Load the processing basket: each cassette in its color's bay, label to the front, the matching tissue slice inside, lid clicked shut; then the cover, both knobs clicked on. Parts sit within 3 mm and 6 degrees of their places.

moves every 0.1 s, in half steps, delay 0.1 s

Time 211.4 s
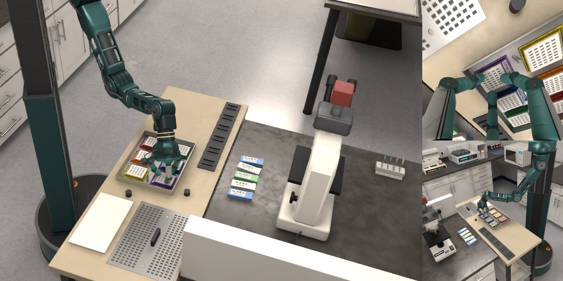C541 R487799543500600500475500597032t500475651i521512651m480512651e439753608

R501510501t500501501i500500501m500500501
R500516503t500503501i498499501m502499501
R499518501
R500520500t500505500i496498500m504498500
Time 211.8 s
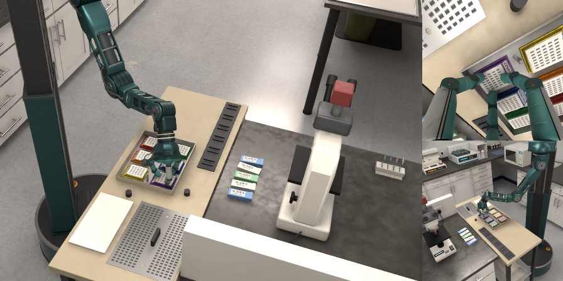C541 R487801543500600500475500597033t500475653i522513652m479512652e439753608

R499526501t500505500i496498500m504498500
R497530503t500506500
R497532503t500506499m504498500
Rt500506499i497498500m504498500
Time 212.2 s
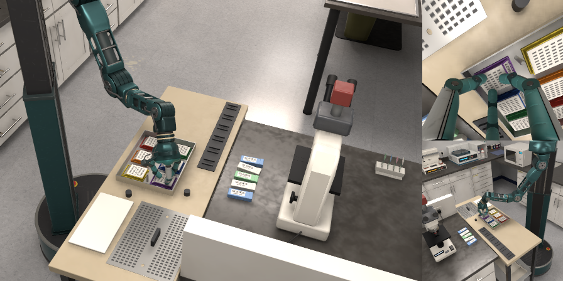C541 R487801542501600498475502597026t500479653i519511652m482511652e439753608

Rt500506500i497498501
Rm504498501
Rt500506499m504498500
R497530506t500497499i501500500m498501500
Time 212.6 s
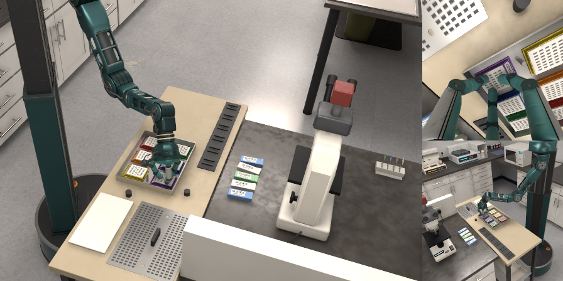C541 R487801542501600498475502597021t500483653i518510652m484509653e439753608

R497526506t500493499i502501500m496502500
R497514506t500491499m495503500
R497490506t500492500m495503501
R499464504t500494501i503502502m495503502
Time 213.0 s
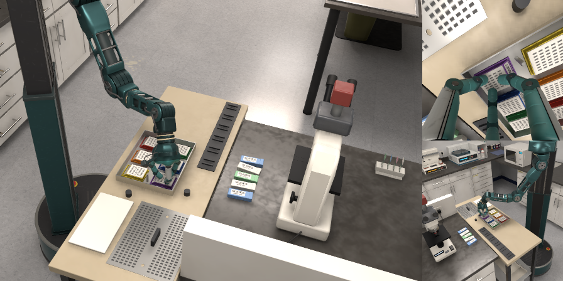C541 R487801542500600499475501597022t500480651i517510651m484509651e439753608

R501444501t500501500i499499499m502499499
R499442501t500508498i491495496m510494496
R499462501t500503501i500500501m501499500
R500482500t500502500i496498499m504498499
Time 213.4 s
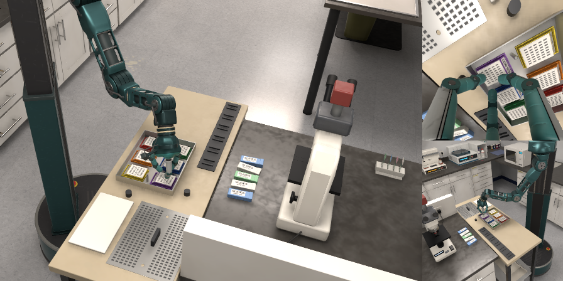C541 R487792543500600500475500597023t500478651i516509651m483510651e439752607

Rt500498502i504503502m495503503
Rm497502502
R500500500
hold
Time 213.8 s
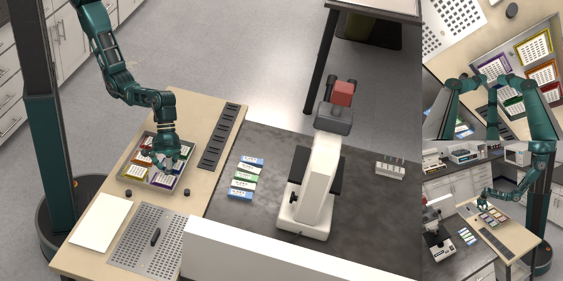C541 R487790543500600500475500597024t500479653i517510652m482510652e440752607

hold
B500500504
B500500513
B500500523
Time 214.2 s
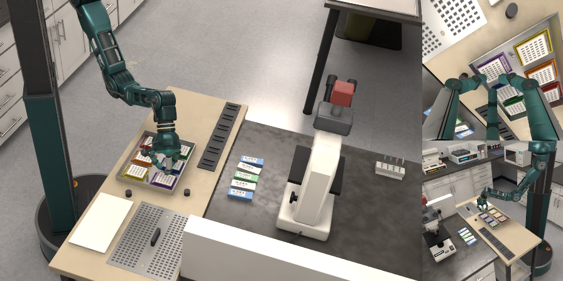C541 R487790543500600500475500597026t500478653i518511652m482511653e440751607

B500500533
R501500504 B500500542
R501500504499498499500 B500500551
B500500558
